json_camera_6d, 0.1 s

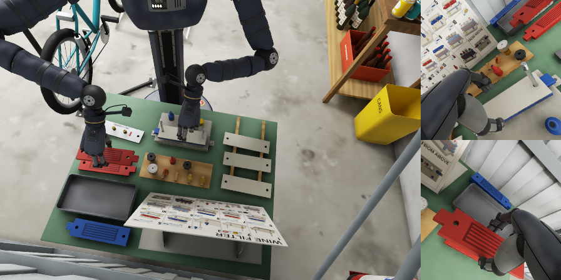R -363 51 896, -7 44 90, -12 89 -44, 50, tips 14 15 124, 23 79 125, 6 80 125, -10 43 56, -22 42 51. L -98 -41 982, -9 45 89, 17 -88 45, 58, tips 14 -12 125, 23 -85 126, 6 -85 125, -10 -43 56, -22 -42 51. Camera 1751, 8 -43 -90
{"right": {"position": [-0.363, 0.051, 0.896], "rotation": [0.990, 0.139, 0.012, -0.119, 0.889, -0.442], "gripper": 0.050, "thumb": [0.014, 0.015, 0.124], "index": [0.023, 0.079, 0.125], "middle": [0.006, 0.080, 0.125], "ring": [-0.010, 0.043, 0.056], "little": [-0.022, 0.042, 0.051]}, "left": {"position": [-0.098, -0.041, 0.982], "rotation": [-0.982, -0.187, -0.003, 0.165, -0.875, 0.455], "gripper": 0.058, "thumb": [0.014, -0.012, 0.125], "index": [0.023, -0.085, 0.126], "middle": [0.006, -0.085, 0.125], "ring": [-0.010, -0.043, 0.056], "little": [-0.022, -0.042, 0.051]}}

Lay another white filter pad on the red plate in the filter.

{"right": {"position": [-0.321, 0.028, 0.890], "rotation": [0.990, 0.142, 0.011, -0.123, 0.889, -0.441], "gripper": 0.035, "thumb": [0.016, 0.046, 0.116], "index": [0.023, 0.062, 0.122], "middle": [0.006, 0.064, 0.121], "ring": [-0.010, 0.042, 0.056], "little": [-0.022, 0.042, 0.050]}, "left": {"position": [-0.066, -0.051, 0.958], "rotation": [-0.982, -0.190, 0.000, 0.170, -0.876, 0.452], "gripper": 0.067, "thumb": [0.015, -0.007, 0.125], "index": [0.023, -0.087, 0.126], "middle": [0.006, -0.087, 0.125], "ring": [-0.010, -0.042, 0.061], "little": [-0.022, -0.040, 0.054]}}
